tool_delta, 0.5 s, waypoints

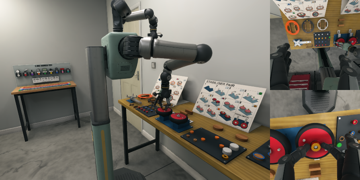R 205 397 1025, -3 100 5, -47 -5 88, 28, tips 0 -22 143, 23 84 143, 0 23 146, -23 89 140. L 165 -34 1354, 0 100 0, 36 0 -93, 126, tips 0 76 145, 23 -74 147, 0 -74 147, -23 -74 147. Base. Camera 495, -1 24 97, 100 3 0

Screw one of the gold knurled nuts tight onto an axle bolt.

R500500502500500500505t500497501i500518488m500501501r500514489 L500500501 B500500500
